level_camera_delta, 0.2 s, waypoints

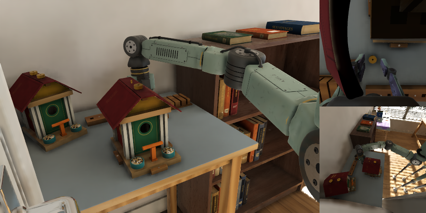R -70 387 792, 6 99 -11, -89 0 -45, 42. Base. Camera 432, -2 41 91, 100 4 0

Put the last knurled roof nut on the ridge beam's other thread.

R500508500 B500500500
